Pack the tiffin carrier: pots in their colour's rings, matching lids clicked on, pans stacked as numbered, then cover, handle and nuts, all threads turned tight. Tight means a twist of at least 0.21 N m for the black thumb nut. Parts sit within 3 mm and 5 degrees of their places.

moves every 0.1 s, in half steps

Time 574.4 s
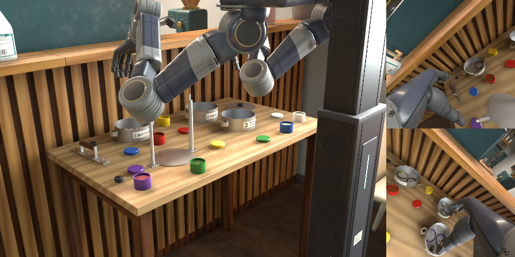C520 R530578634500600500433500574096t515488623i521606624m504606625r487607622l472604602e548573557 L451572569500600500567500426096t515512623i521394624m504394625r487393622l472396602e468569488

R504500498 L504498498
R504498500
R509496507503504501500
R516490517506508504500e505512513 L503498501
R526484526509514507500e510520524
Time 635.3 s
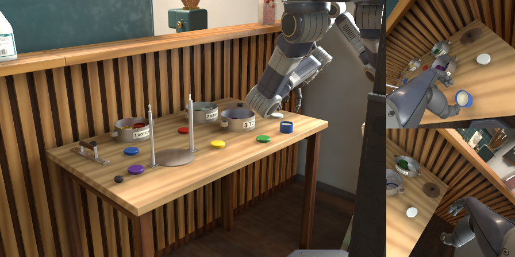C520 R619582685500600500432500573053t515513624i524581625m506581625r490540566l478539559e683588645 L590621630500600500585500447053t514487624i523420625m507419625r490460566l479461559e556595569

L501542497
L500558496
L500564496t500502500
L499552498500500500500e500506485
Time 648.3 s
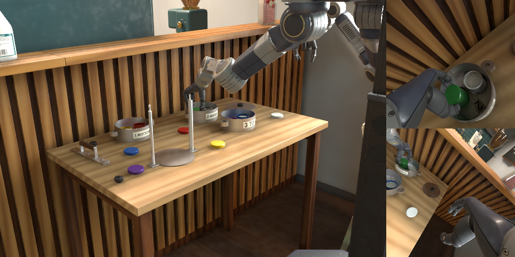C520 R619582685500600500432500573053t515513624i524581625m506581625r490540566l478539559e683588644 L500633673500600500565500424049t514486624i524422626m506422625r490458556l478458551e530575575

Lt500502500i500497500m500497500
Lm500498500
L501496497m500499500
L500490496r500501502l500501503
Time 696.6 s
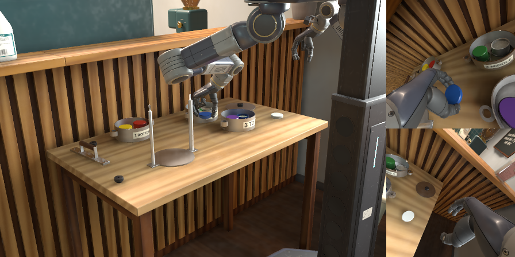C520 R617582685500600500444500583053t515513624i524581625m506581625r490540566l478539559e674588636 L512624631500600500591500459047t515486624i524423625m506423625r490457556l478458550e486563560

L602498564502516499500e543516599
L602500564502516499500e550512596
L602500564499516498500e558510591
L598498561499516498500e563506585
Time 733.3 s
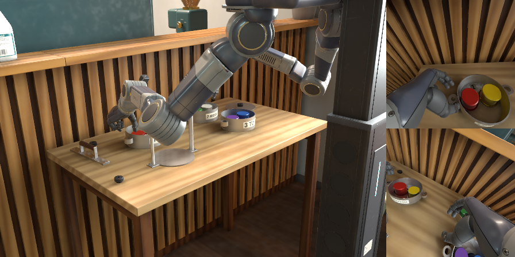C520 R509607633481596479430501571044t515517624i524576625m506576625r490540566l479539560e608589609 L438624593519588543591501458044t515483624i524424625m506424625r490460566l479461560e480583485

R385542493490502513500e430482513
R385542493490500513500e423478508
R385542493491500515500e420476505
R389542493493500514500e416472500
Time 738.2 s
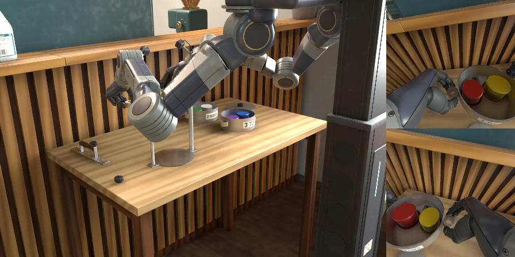C520 R475595612462588472440499580023t515528624i524566625m506566625r490542556l478541551e584582610 L444596579525588540584500446022t515472624i524434625m506434625r490458556l478458551e475575473

R543386441499514498500t502522493i498488496m500490496r500501499e479476511 L523386456500516500500e477452470
R538402450499512498500t502523492e472472511 L521402461501512497500e480458478
R526432463500508500500e475478508 L515430472499508498500e484470487
R516460481t503524492i498487496m500489496 L509460485500506500500e490482496
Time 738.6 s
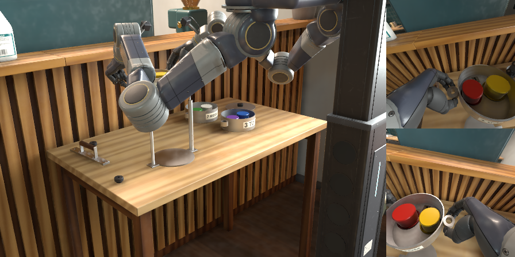C520 R481577603460588475446499584023t515528624i524566625m506566625r490543556l478541551e579577612 L448578572529588537580500439022t515472624i524433625m506434625r490457556l478458551e471567468

R509482494t503526491i498486496 L505482496e495492498
Rm499488496
L502496499
hold
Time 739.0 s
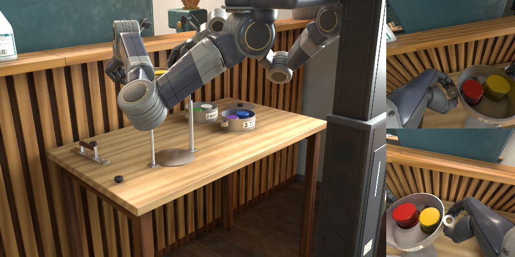C520 R481576603460588475446500584023t515528624i524566625m506566625r490543556l478541551e578577612 L448577572529588537579500439022t515471624i524433625m506434625r490457556l478458551e471566467

R510496492t502524492i498487496m500489496 L508496493
R519496484 L518496482
R535498469t502523492i498488496m500490496 L533498465500498500500
R549500452 L548500448
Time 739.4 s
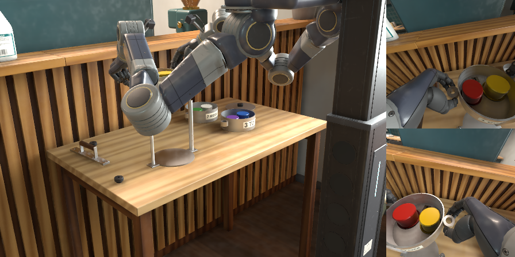C520 R485576599460588475446500584023t515528624i523566625m506566625r490543556l478541551e579578611 L451577568529588537579499439022t515471624i524433625m506434625r490457556l478458551e473568464

R554504446t502522493m500491496 L553502444e538520454
R549512450498498501500 L548508448e541520457
R537522463 L537522459498498501500e541526468
R526534479t502523492 L524536475e538530478
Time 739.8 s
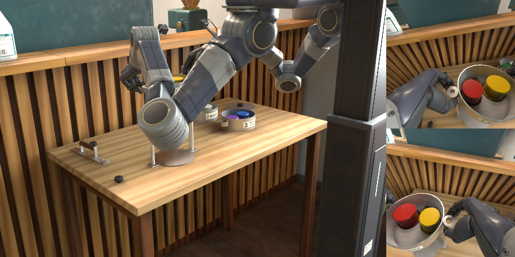C520 R495580587460588474445500584023t515528624i523566625m506565625r490543556l478541551e584584607 L462581557528588538580500440022t515471624i524433625m506434625r490457556l478458551e483574455

R513544490 L513544488500500500500e536530488
R507550497 L505548496e534528493
R504546500t502525491i499487496m500490496 L504544498
R504536500m500489496e522514491 L504536498
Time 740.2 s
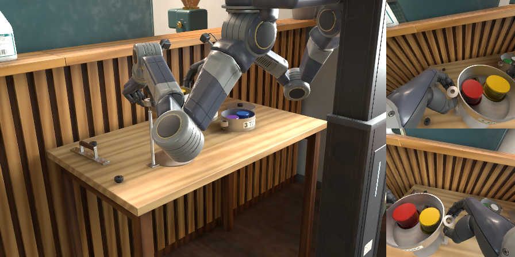C520 R496590587460588474445500584023t515528624i523566625m506566625r490543556l478541551e591590603 L463590556529588538580500440022t515471624i524433625m506434625r490457556l478458551e491580453

R504528500 L504528498
R503522501500500500500 L502520499
R503516501 L502516499
R504514498 L502514499
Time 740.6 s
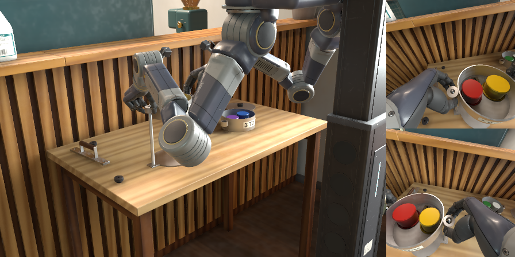C520 R496596587461588474445500584023t515528624i524566625m506566625r490543556l478541551e594592601 L463597556529588538580500440022t515471624i524433625m506434625r490457556l478458551e494583453

R504510498 L502510499
Rt502524492i498488496m500490496
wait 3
L504496498
R504498500
L504496498
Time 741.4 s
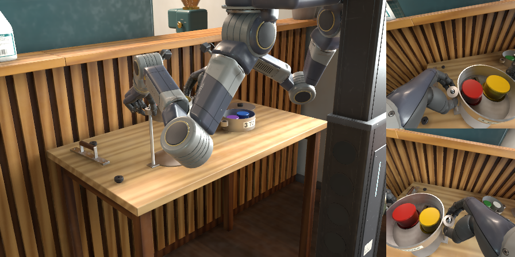C520 R496597587461588474445500584023t515528624i524566625m506566625r490543556l478541551e595593600 L463598556529588538580500440022t515471624i524433625m506434625r490457556l478458551e495584453

hold
hold
R504512500 L504512498t502481494i498512496m500507498
R504532500 L504530500
R504550500 L503548501e525514498
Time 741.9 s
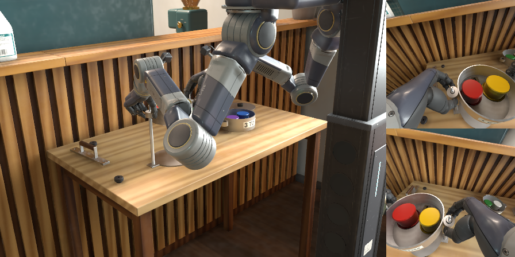C520 R496600587461588474445500584023t515528624i524566625m506566625r490543556l478541551e597595598 L463600556529588538580500440022t515472624i524433625m506434625r490457556l478458551e498585453

R504560500 L502560499
R504566500e532518472 L504566498t502479493i498512496
R504568500 L504566498
R504566500 L502566499
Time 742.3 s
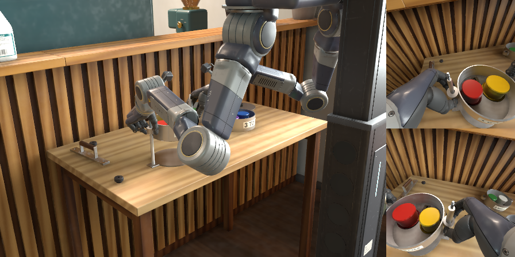C520 R496616587461588474445500584023t515528624i524566625m506566625r490543556l478541551e604599592 L463616556529588538580500440022t515471624i524433625m506434625r490457556l478458551e505589453

R504566500 L503566501
R504564500 L504562500t503478493i498513496m500508497
R504558500e513508479 L504556498
R504542500 L504540498
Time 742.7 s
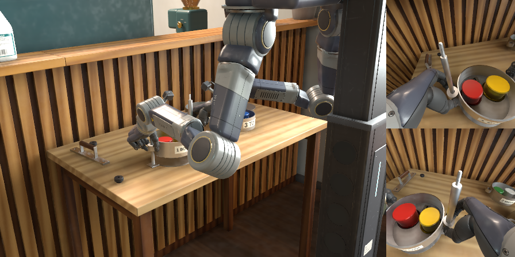C520 R496629587461588474445500584023t515528624i524566625m506566625r490543556l478541551e609602585 L463629556529588538580500440022t515471624i524433625m506434625r490457556l478458551e510592454

R503526501 L503524501
R503516501 L503516501
R504512500 L504514498
R504506500
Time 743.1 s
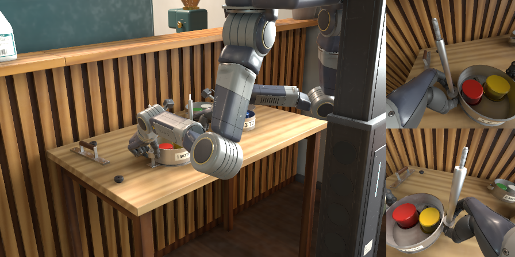C520 R496635587460588474445500584023t515528624i524566625m506566625r490543556l478541551e610603583 L463635556528588538580500440022t515471624i524433625m506434625r490457556l478458551e511593454

hold
hold
R503498501500500500500 L502498499
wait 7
Rt502522492m500491497 Lt502479493
Rt501511497i499494499m500495499 Lt501490497i499506498m500504499
Rt500499500i500501500m499500500 Lt500501500i500499500m500499500
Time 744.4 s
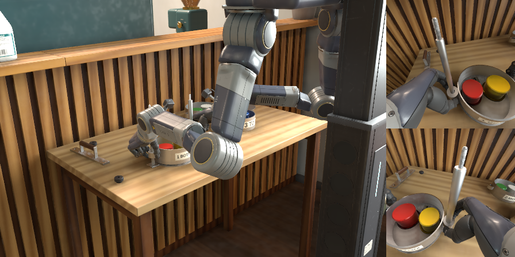C520 R496635587460588474445500584023t515528624i524567625m506566625r490543556l478541551e610603583 L463635556529588538580500440023t515472624i524433625m506434625r490457556l478458551e511593454

Rt500499500i500502500m500502500 Lt500502500i500498500m500498500
Rt500498500i500503500m500503500 Lt500503500i500497500m500497500
Rt500497500i500504500m500504500 Lt500503500i500497500m500496500
Rt500491500i500508500m500508500r500499502l500499501 Lt500509500i500492500m500492500r500501502l500501501
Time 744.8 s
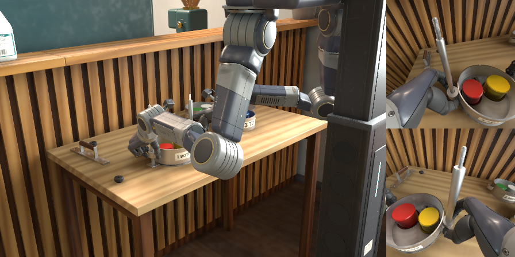C520 R496635587460588474445500584030t515525624i524570625m506569625r490543556l478541551e610603583 L463635556529588538580500440029t515475624i524430625m506431625r490457556l478458551e511593454

Ri500506500r500499504l500499503 Li500494500r500501504l501503503
Rr500497505l501497504 Lr500503505l501502505
Rr500499506l501499505 Lt500502500r500501506l500501503
Ll500500502
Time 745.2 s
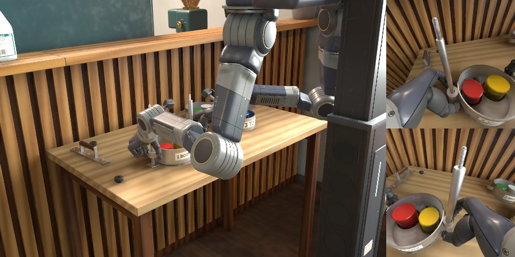C520 R496635587460588474445500584044t515517624i524576625m506576625r490540562l479539556e610603583 L463635556529588538580500440043t515483624i524424625m506424625r490460562l478461556e511593454

R508494503i499500500r500500504l500500502 L496492495r500500504l500500502
R515488511r500500502l500500502 L488482486
R523476519r500500502 L479470476l500500502
R530466527l501500502 L473460470r500500501
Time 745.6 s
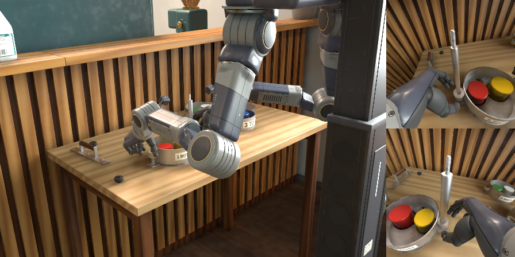C520 R500631591460588474445500584044t515517624i523576625m506576625r490540565l478539558e612603581 L459631553528588538580500440044t515483624i524424625m506424625r491460565l478461558e510591452

R530466542502502495500r500500501 L488444466495502504500l500500502
R523472557505506487500 L515424464487506512500
R516478578510510481500e476474579 L541410462481510516500
R509484598513514473500 L555402460478512520500
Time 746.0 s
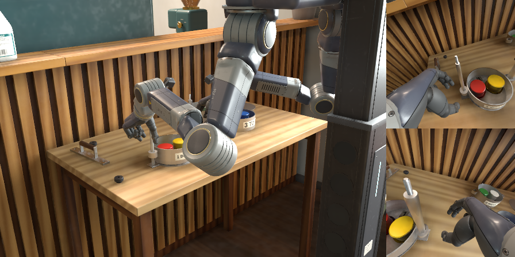C520 R504626602467592479449501586044t515517624i523576625m506576625r490540566l479539559e611601588 L462616545523593529577501437044t515483624i524424625m506424625r490460566l478461559e507585446

R506486610514518471500 L561396460476512521500
R503484609514518471500 L563396459476512521500e457450474
R502484607514518471500 L563398459478512520500e445444481
R503486602515516472500 L563400459478512520500e431438494
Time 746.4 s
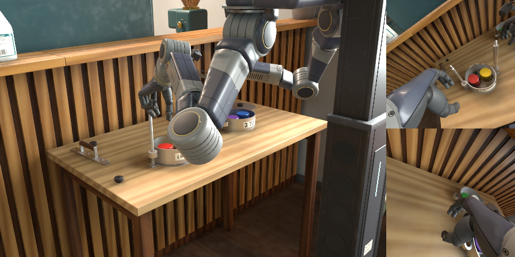C520 R505624627487599492461502592044t515517624i523576625m506576625r490540566l479539559e599591606 L474594536509599511572501430044t515483624i524424625m506424625r490460566l478461559e500575440

R503490583512514478500 L554420467481510516500e429442505
R503492555508510484500 L538446478487506510500
R503496529505504491500 L521468487491504506500
L509486494
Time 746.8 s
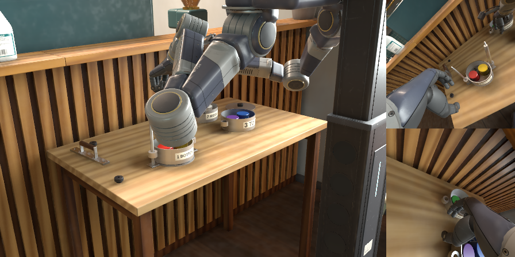C520 R506622641500600499468501595044t515517624i523576625m506576625r490540566l479539559e593584612 L482581530500600500568500426044t515483624i524424625m506424625r490460566l478461559e488565441

hold
hold
hold
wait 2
R500500500 L503500501
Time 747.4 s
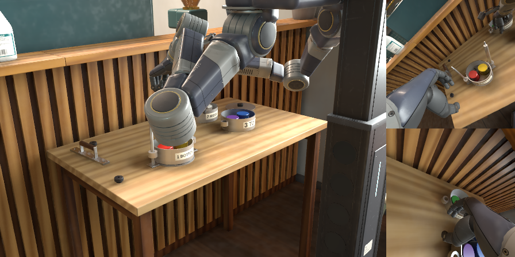C520 R506622641500600500468500595044t515517624i523576625m506576625r490540566l479539559e593584612 L482581530500600500568500426044t515483624i524424625m506424625r490460566l478461559e488565441

hold
hold
hold
B503500498
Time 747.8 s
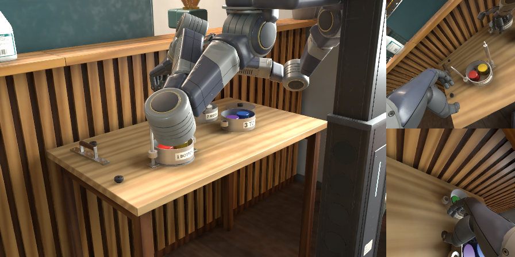C520 R506622641500600500468500595044t515517624i523576625m506576625r490540566l479539559e593584612 L482581530500600500567500426044t515483624i524424625m506424625r490460566l478461559e488565441

B511501492
B522503484
B532504477
B541505471
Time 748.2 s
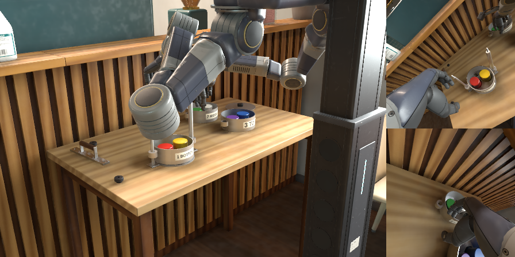C520 R505622652500600500474500596044t515517624i523576625m506576625r490540566l479539559e590584617 L476581542500600500563500423044t515483624i524424625m506424625r490460566l478461559e478565451

B547505466
B551505463
R504500500 B553505462
B552505463
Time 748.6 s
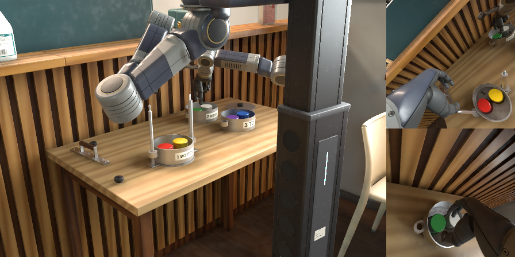C520 R504623676500600500485500599044t515517624i523576625m506576625r490540566l479539559e586584631 L462581571500600500554500416044t515483624i524424625m506424625r490460566l478461559e455565479

B548505465
B543505469
B536504474
B526503481
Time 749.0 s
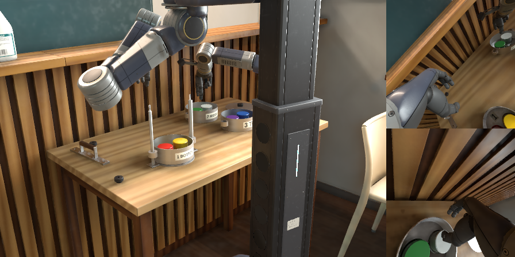C520 R506623695500600500494500600044t515517624i523576625m506576625r490540566l479539559e583584643 L455581594500600499546499411044t515483624i524424625m506424625r490460566l478461559e439565504

B516502488
hold
hold
hold
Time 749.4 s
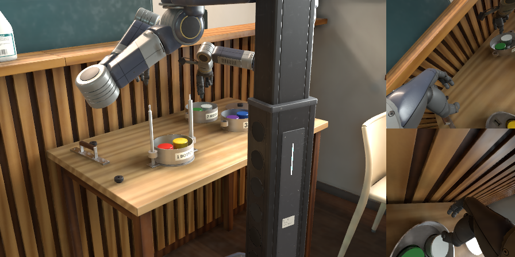C520 R507622697500600500495500600044t515517624i523576625m506576625r490540566l479539559e583584646 L454581597500600500545500411044t515483624i524424625m506424625r490460566l478461559e436565510

hold
hold
hold
hold
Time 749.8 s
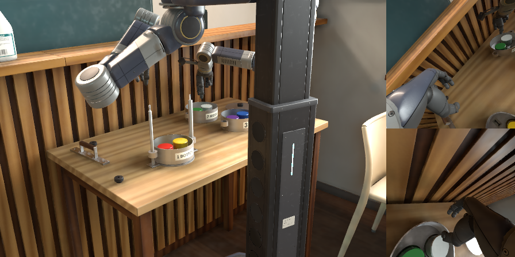C520 R507623698500600500495500600044t515517624i523576625m506576625r490540566l479539559e582584646 L454581597500600500545500411044t515483624i524424625m506424625r490460566l478461559e435565510

hold
hold
hold
R497500497t500505500i500495500m500495500
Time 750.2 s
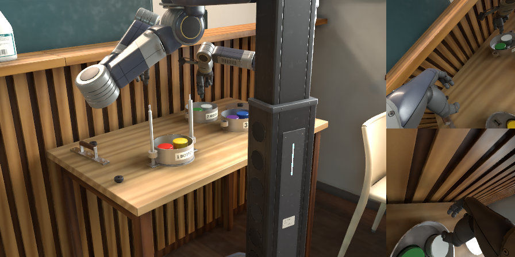C520 R507622697500600500495500600044t515517624i523576625m506576625r490540566l479539559e582584646 L454581597500600500545500411044t515483624i524424625m506424625r490460566l478461559e435565510

R491500495t500512500i500488500m500488500
Ri500488500
Rt500509500i500494500m500495500
Rt500502500i500497500m500497500
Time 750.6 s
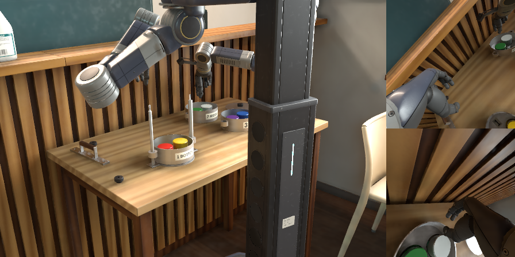C520 R505623697500600500495500600021t516529624i523564625m506565625r490540566l479539559e581584646 L454581597500600500545500411044t515483624i524424625m506424625r490460566l478461559e435565510

Rt500498500m500499500
R502502499t500504499i500496499m500496499r500500499l500500499
R502514499502498499500t500502500i500498500m500499500r500499500l500500501
R502526499t500509498i500496499m500496499r500500498l500500499
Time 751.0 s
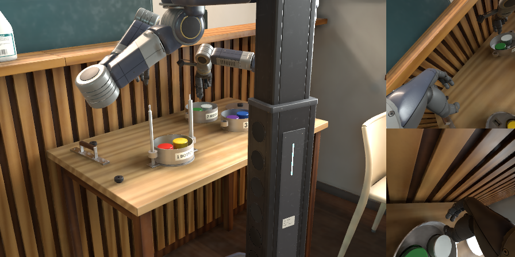C520 R505625697500600500494500600016t516531624i523561625m506562625r490540566l479539559e582584645 L454581597500600500545500411044t515483624i524424625m506424625r490460566l478461559e435565510

R502532499t499499500i500502500m500501500r500500501l500500501
R504532498t499498501
R503530497r500500501
R502526499
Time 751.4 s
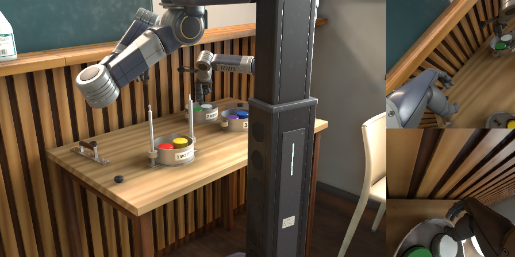C520 R506631697500600501494499600018t515530624i523563625m506563625r490540566l479539560e582586643 L454581597500600500545500411044t515483624i524424625m506424625r490460566l478461559e435565510

R502514499
hold
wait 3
Rt500506500i500496501m500496501
hold
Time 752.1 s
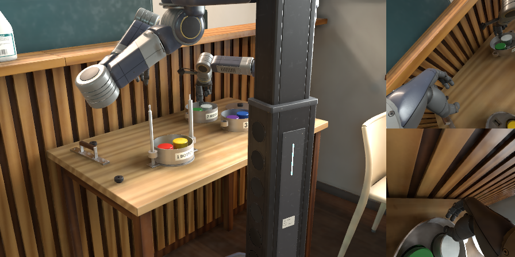C520 R506633697500600501494499600018t515530625i523563625m506563625r490540566l479539560e582587643 L454581597500600500545500411044t515483624i524424625m506424625r490460566l478461559e435565510

Rt500506500i500495500m500495500
Rt500506500i500493500m500494500
Rt500505500i500493500m500494500
Rt500505500i500493500m500494500
